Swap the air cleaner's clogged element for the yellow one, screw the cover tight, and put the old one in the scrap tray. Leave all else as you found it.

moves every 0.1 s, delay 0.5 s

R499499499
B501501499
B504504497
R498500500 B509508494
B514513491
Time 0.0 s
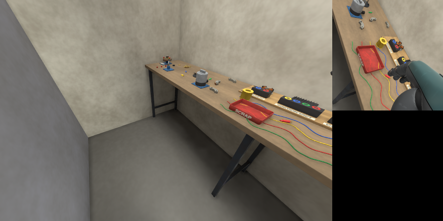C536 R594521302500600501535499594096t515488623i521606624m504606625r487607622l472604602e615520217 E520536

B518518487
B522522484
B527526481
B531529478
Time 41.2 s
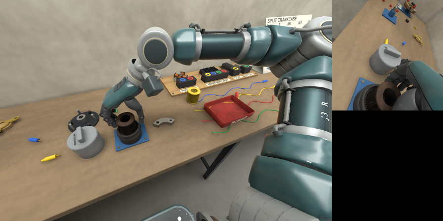C545 R470569305500600500402499482063t515505625i521581625m504584625r487584622l472587609e576523313 E480545

Rt500505500r500495500l500496500
Rt500505500r500495500l500496500
Rt500505500r500495500l500496500
Rt500501500r500495500l500495500
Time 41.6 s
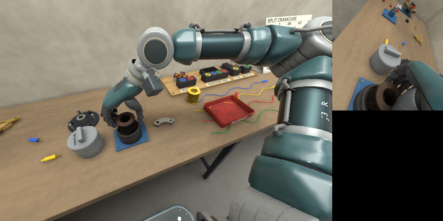C545 R470569305499600500402499482057t515509625i521582625m504581626r487578622l472580609e576523313 E480545

Rt500505499i500497500m500498499r500506500l500504500
Rt500510498i500494499m500496499
R499495499t501515497i500492499m500495499
R499486499t501513498e501494496
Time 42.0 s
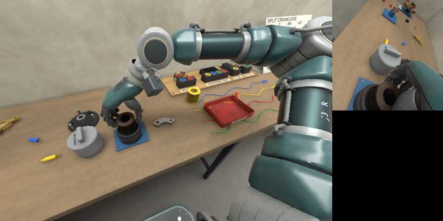C545 R471569305500600500402499482053t515515625i521583625m504582626r487571622l472575609e576523313 E480545

R503476500500502500500t501514498i500491499m500494499r500498499l500499500e504492493
R510469501500504500500e512492489
R523473506500508500500r500498500e524499485
R539484511500513500500e538508479
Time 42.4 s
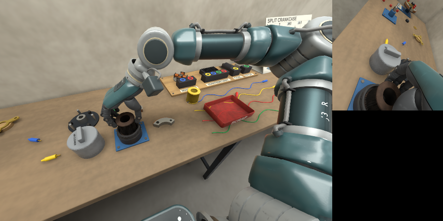C545 R471569305500600499402500482050t515516624i521582625m504581625r487576622l472577609e576523313 E480545

R553495515500518500500e550519472
R560498517500522500500e553526467
R562500517500523499500e550533466
R562500517500523499500e543537467
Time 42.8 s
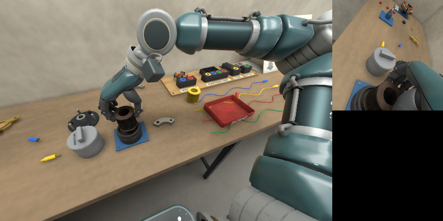C545 R473559306499600500401499486049t515517624i521581625m504581625r487575621l472577609e580519309 E480545

R563501518500522499500e538539466
R563500519501523499500
R563500518501523499500
R563500518500523499500
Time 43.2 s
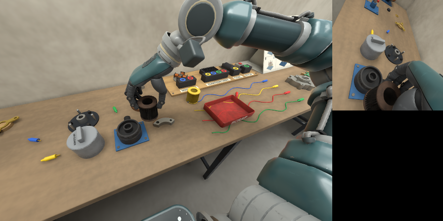C545 R494556312499600499401499512049t515517624i521581625m504581625r487574621l472577609e600529297 E480545

R564499518500522499500
R564499518500523498500
R563499518500522498500
R560500518500522499500
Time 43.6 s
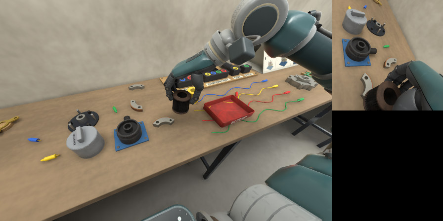C545 R519557320498600500409499542049t515517624i521581625m504581625r487574621l472577609e613545284 E480545

R551506515500519499500e503525486
R538515510500514499500e502526487
R522522506500508499500e502522486
R509524503
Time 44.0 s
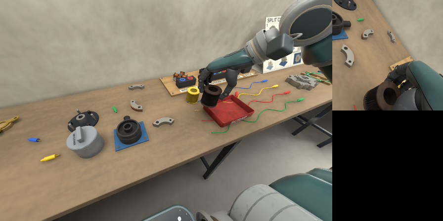C545 R545557328499600500427499568049t515517624i521581625m504581625r487574621l472577609e618558274 E480545

R501517500
R499508499
R500501499501500499500
hold
